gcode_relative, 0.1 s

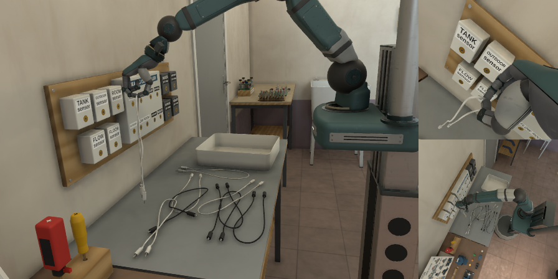R 685 213 404, -1 15 -99, 100 10 0, 0, tips 17 35 106, 20 48 107, 7 44 65. Base. Camera 173 1135 566, 28 -92 -28, -96 -28 -5

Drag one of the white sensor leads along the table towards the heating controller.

G4 P0
